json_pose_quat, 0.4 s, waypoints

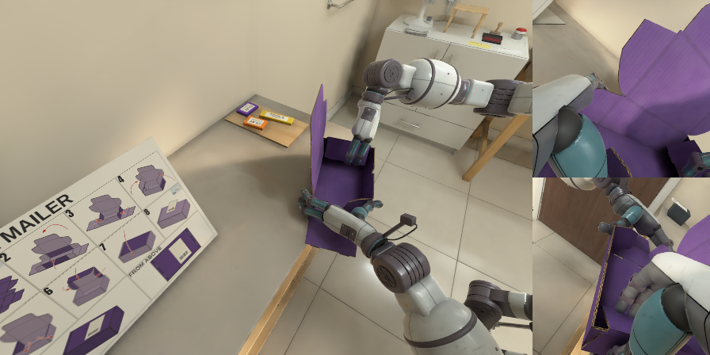R 688 -109 847, 1 1 -100, -10 99 1, 48, tips 17 23 153, 30 89 154, 6 94 154. L 663 84 842, 38 -87 -30, -91 -42 6, 119, tips 19 45 129, 30 -160 130, 6 -160 132. Base. Camera 582 588 1416, 38 -56 -74, -82 -58 2
{"right": {"position": [0.688, -0.109, 0.847], "rotation": [0.005, -0.051, 0.999, 0.003], "gripper": 0.048, "thumb": [0.017, 0.023, 0.153], "index": [0.030, 0.089, 0.154], "middle": [0.006, 0.094, 0.154]}, "left": {"position": [0.663, 0.084, 0.842], "rotation": [0.338, 0.689, -0.421, 0.484], "gripper": 0.119, "thumb": [0.019, 0.045, 0.129], "index": [0.030, -0.160, 0.130], "middle": [0.006, -0.160, 0.132]}, "base": [0.000, 0.000, 0.000]}

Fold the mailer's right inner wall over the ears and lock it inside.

{"right": {"position": [0.688, -0.108, 0.838], "rotation": [0.001, -0.049, 0.999, -0.001], "gripper": 0.035, "thumb": [0.022, 0.033, 0.152], "index": [0.030, 0.088, 0.154], "middle": [0.006, 0.093, 0.154]}, "left": {"position": [0.669, 0.067, 0.840], "rotation": [0.361, 0.669, -0.452, 0.467], "thumb": [0.022, 0.044, 0.131], "index": [0.029, -0.158, 0.132]}}
